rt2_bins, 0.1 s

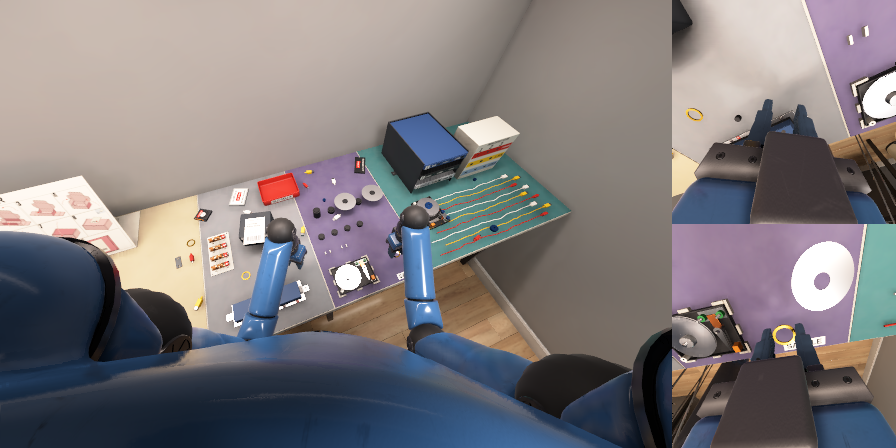R 471 -160 72, 0 0 -100, 47 -88 0, 32. L 378 196 72, 0 -1 -100, -19 -98 1, 33. Base. Camera 98 10 821, 52 7 -85, 14 -99 0

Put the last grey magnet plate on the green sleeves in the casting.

0 118 144 128 127 127 129 196 127 147 128 128 128 137 166 128 128 128
